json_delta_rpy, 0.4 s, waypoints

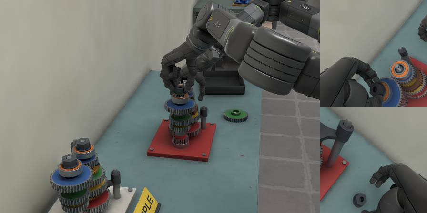R 536 -160 884, 0 0 -100, 100 0 0, 56, tips 15 11 125, 24 82 125, 6 82 125, -10 40 66, -22 39 59. L 522 73 1011, -1 0 -100, -95 32 0, 22, tips 15 -28 124, 24 -65 125, 6 -65 125, -10 -40 60, -21 -41 55. Base. Camera 326 1105 1435, 22 -88 -42, -97 -23 -2

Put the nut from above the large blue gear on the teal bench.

{"right": {"position": {"x": -0.2, "y": 4.2, "z": 36.8}, "rotation": {"roll": 0.1, "pitch": 0.0, "yaw": 0.0}, "thumb": {"thumb_x": 0.1, "thumb_y": 0.1, "thumb_z": 0.0}, "index": {"index_x": 0.0, "index_y": 0.2, "index_z": 0.0}, "middle": {"middle_x": 0.0, "middle_y": 0.1, "middle_z": 0.0}, "ring": {"ring_x": 0.0, "ring_y": -0.2, "ring_z": 0.2}, "little": {"little_x": 0.9, "little_y": 0.0, "little_z": -0.6}}, "left": {"position": {"x": -0.3, "y": 15.0, "z": 20.2}, "rotation": {"roll": -0.3, "pitch": -0.3, "yaw": 20.5}, "grip": 0.08, "thumb": {"thumb_x": 0.6, "thumb_y": -12.3, "thumb_z": -3.1}, "index": {"index_x": -1.0, "index_y": 6.9, "index_z": -1.9}, "middle": {"middle_x": -0.9, "middle_y": 6.1, "middle_z": -2.0}, "ring": {"ring_x": 0.0, "ring_y": -1.0, "ring_z": -3.0}, "little": {"little_x": -0.4, "little_y": -0.8, "little_z": -3.0}}, "base": {"forward": -0.1, "left": 0.1, "turn_left": 0.0}}
